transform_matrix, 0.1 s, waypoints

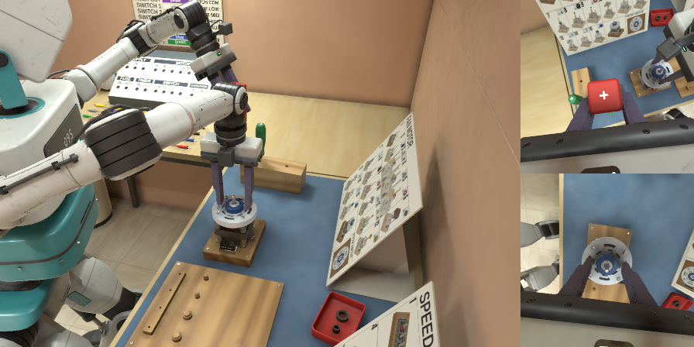R 481 9 135, 0 0 -100, 94 -34 0, 60. L 508 198 275, 43 -25 -87, -50 -87 0, 42. Camera 482 -753 716, 7 83 -55, 100 -8 0
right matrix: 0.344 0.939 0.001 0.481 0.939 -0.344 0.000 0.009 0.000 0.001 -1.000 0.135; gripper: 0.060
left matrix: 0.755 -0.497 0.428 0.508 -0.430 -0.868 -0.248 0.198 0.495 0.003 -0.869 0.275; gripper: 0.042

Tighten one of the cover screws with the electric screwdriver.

right matrix: 0.348 0.938 -0.001 0.481 0.938 -0.348 -0.003 0.009 -0.003 0.000 -1.000 0.150; gripper: 0.085
left matrix: 0.755 -0.497 0.429 0.507 -0.430 -0.868 -0.248 0.197 0.495 0.002 -0.869 0.277; gripper: 0.032
